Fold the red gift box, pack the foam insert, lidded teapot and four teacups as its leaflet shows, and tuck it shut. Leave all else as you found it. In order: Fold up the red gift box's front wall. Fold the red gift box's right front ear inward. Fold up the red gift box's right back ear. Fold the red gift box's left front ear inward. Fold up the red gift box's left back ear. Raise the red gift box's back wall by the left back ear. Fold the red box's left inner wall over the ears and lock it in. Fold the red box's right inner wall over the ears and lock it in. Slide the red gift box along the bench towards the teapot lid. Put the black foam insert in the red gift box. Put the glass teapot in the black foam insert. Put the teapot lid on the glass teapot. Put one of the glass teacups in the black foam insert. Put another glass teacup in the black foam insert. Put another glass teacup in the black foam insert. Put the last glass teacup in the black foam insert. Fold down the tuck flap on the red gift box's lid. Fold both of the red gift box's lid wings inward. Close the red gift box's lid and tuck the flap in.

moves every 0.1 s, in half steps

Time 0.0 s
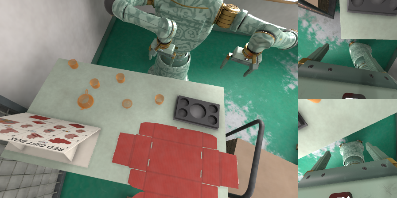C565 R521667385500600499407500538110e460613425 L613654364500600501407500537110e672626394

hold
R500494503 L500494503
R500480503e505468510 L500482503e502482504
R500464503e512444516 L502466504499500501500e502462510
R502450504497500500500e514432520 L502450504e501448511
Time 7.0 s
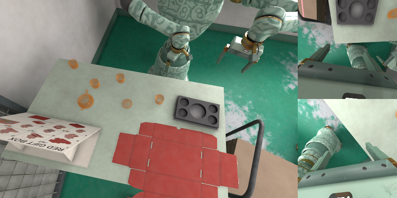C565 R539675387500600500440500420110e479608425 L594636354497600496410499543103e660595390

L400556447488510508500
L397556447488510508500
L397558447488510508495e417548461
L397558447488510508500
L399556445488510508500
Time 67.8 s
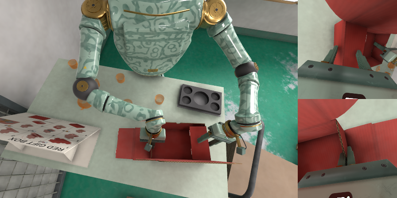C565 R510693272499593462400500503003e444627317 L570677277458588477409460512057e620641356

L497522497502492464500e483500483
L498524496501490463500
L500526497499490465500
L503532497499492467500
L505536497500492473495
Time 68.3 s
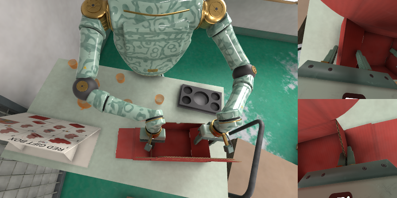C565 R510693272499593462400500503003e444627317 L570682277485595474401486506057e615641351

L505538497500494479500
L510540498500496484493
L513540498499498492500
L515546498501500496489
L521540497
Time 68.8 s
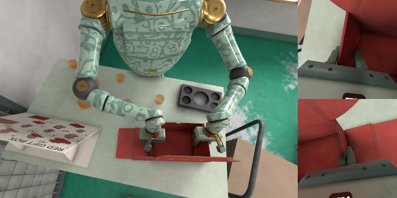C565 R510693272499593462400500503003e444627317 L571689277498596473400499502044e613643351

L521534497503500497490
L525530498504500496490
L528524498502500494490
L527522497502500494490
L525520498502500494490
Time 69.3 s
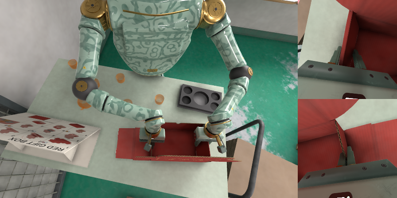C565 R510693272499593462400500502003e443627317 L572690277497596473400497502036e613643352

L523518499502500494490
L518516497502500494490
L518516497502500494490
L517514499502500494490
L515514498501500496490
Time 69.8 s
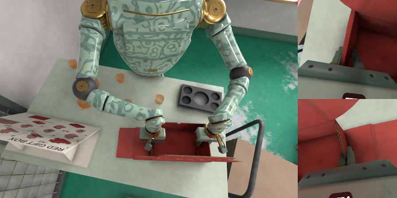C565 R510693273499592462400500502003e444627317 L573691277498596473400499502030e614643352

L514512499503500497490
L514512499503500497490
L513510498503500497490
L511510499501500496490
L510508498501500496490
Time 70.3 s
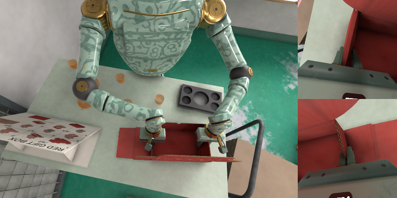C565 R510693272499592462400500502003e444627317 L574692277499596473400499501024e614643352

L510508498503500497490
L508508499501502499490
L507506498501502499490
L507506498
hold
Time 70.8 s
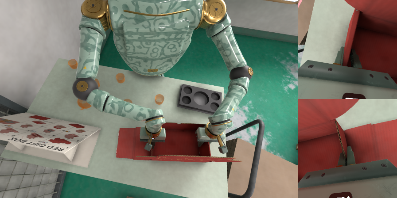C565 R510693272499592462400500502003e444627317 L574692277499596473400499502021e614643352

L506506500501500499490
hold
L501504499501500499492
L499504499501502499493
L496504499503502500495
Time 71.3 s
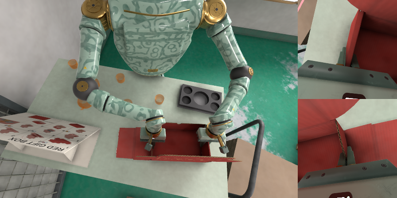C565 R510693272499592462400500503003e444627317 L576692277500596473400500501010e614643352

L496504499501500501495
L496504499501500501495
hold
hold
R496518502500500500508 L497510497492502501508
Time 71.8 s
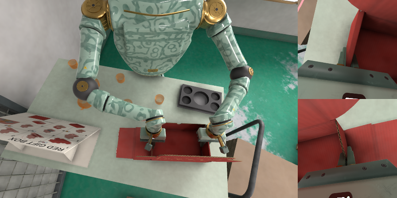C565 R510693272499592462400500503003e444627317 L576692277500596473400500501009e614643352

R499512501 L498516496483502501500
R499506501 L500520497486500501508
R501502501 L501524499
L500528500
L500532500
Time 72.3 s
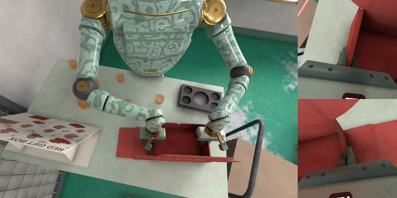C565 R510693273499593462400500503003e444627317 L575693277499594466400500502010e616645355

L500536500500500500500
R501500499 L501540499
hold
L501538499
hold
